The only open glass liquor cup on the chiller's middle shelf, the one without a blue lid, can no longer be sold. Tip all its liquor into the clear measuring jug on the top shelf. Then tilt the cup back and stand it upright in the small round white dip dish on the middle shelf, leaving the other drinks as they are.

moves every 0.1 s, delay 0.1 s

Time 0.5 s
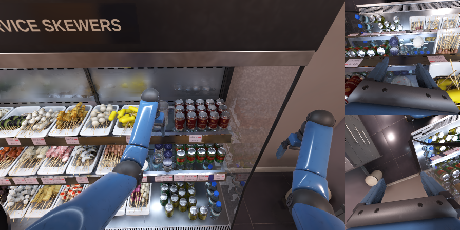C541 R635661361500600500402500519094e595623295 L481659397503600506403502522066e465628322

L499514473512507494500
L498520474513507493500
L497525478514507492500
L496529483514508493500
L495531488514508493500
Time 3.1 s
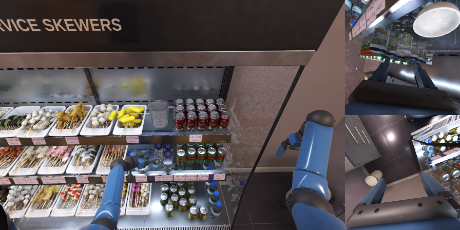C541 R635661361500600500402500519094e596625295 L472708400559550563427500569064e447655287

R500522500e500522500 L500522500e500521500
R500521500e500521500 L500521500e500521500
R500516500e500518500 L499515500e500519499
L499507500
hold
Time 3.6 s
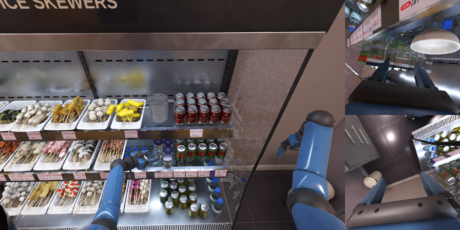C541 R635661361500600500402500519094e595623295 L472708400559550563427500569064e447654287

hold
hold
hold
R500501500 L503502503
L506503506
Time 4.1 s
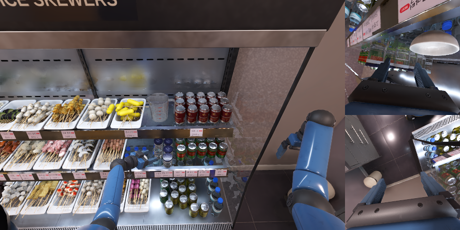C541 R635660361500600500402500519094e595623295 L472708400559550563427500569064e447654288

L510505511500501500500
L513508514500502500500
L513509514500502500500
L512508512
L510507510500501500500
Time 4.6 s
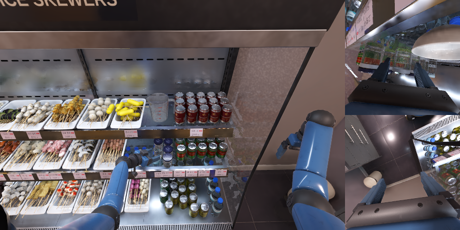C541 R635661361500600500402500519094e595623295 L478712406561550561429500570064e448649299

L508506507
L506504506500501500500
L505503504
hold
hold
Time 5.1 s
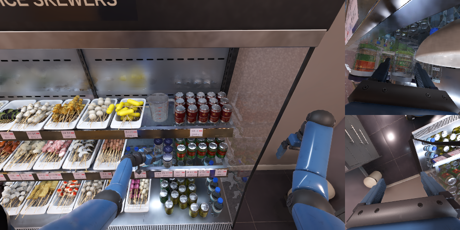C541 R635661361500600500402500519094e595624295 L482715410562550560430500572064e449644306

hold
L500499500
L500500500500500500460
L500500500500500500460
L500500500500500500460
L500499500500500500460
